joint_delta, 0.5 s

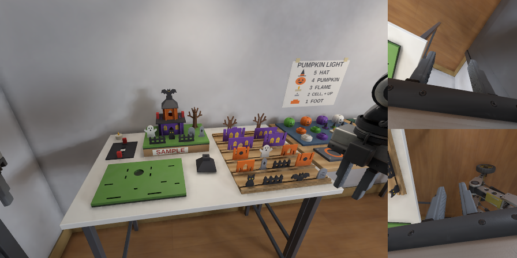R joints 79 88 -62 117 -82 105 -73, 329 -398 197, 0 0 -100, -98 -21 0, 24. L joints 118 55 -122 85 107 -83 35, 487 354 160, 0 -1 -100, -19 98 -1, 58. Torso joints 349. Base. Head -13 27. Camera 129 -20 473, 87 -20 -45, -22 -98 0

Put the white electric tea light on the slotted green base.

L425517500395480540397500
